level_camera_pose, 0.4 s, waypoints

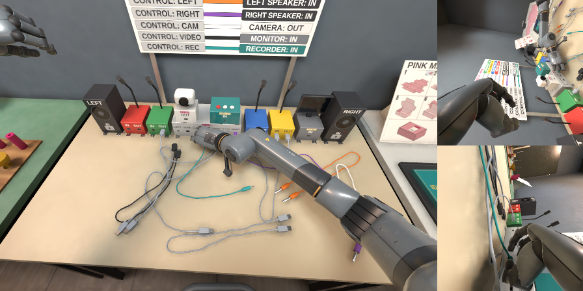R -49 571 517, -2 67 74, -96 -23 18, 7, tips 17 30 108, 25 62 109, 6 44 74, -13 40 66. L -394 200 444, 5 67 74, -95 26 -17, 11, tips 16 -27 124, 25 -65 125, 6 -43 75, -13 -40 67. Base. Head 0 50. Camera 600, 0 77 64, 100 0 0
R488643379498567574404477518007t500500500i500500500m500500500r500500500 L402550361505567574405526483011t500500500i500500500m500500500r500500500 B500500500 E500500

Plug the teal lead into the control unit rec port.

R488643379498567574404477518004t500503499i500498500m500500499r500501499 Lr500500499
